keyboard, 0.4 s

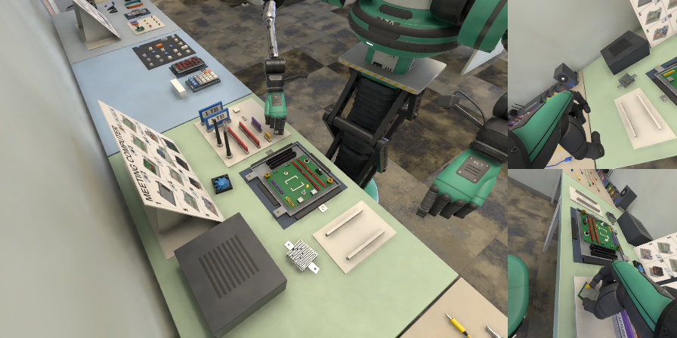R 64 688 727, 0 100 0, 2 0 -100, 12, tips 16 28 124, 15 66 125, 7 44 71, -10 41 63, -21 40 57. L 337 489 273, -1 100 0, 74 1 67, 24, tips 17 -20 107, 16 -74 108, 6 -44 74, -10 -40 66, -21 -39 59. Base. Camera 703, -4 79 61, 100 5 0

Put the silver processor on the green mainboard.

R> a1 r3 s1 x1
